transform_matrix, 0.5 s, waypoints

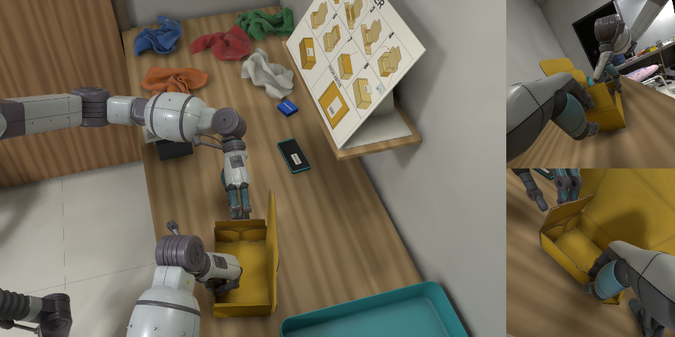R 603 -120 44, -21 0 -98, 98 -1 -21, 0, tips 26 48 153, 29 66 153, 6 61 152. L 702 55 91, -12 -50 -86, -7 86 -50, 34, tips 21 -31 153, 29 -85 154, 6 -86 154. Base. Camera 549 -699 1239, 16 61 -78, 96 -26 0
right matrix: 0.007 0.978 -0.206 0.603 1.000 -0.007 0.003 -0.120 0.002 -0.206 -0.979 0.044; gripper: 0.000; thumb: 0.026 0.048 0.153; index: 0.029 0.066 0.153; middle: 0.006 0.061 0.152
left matrix: -0.991 -0.067 -0.119 0.702 0.002 0.864 -0.503 0.055 0.137 -0.499 -0.856 0.091; gripper: 0.034; thumb: 0.021 -0.031 0.153; index: 0.029 -0.085 0.154; middle: 0.006 -0.086 0.154
base: 0.000 0.000 0.000

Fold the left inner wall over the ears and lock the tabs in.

right matrix: 0.010 0.976 -0.219 0.602 1.000 -0.010 -0.001 -0.123 -0.004 -0.219 -0.976 0.032; thumb: 0.026 0.080 0.138; index: 0.029 0.049 0.145; middle: 0.007 0.055 0.149
left matrix: -0.993 -0.033 -0.116 0.705 0.028 0.873 -0.486 0.053 0.117 -0.486 -0.866 0.093; index: 0.030 -0.087 0.155; middle: 0.006 -0.085 0.154
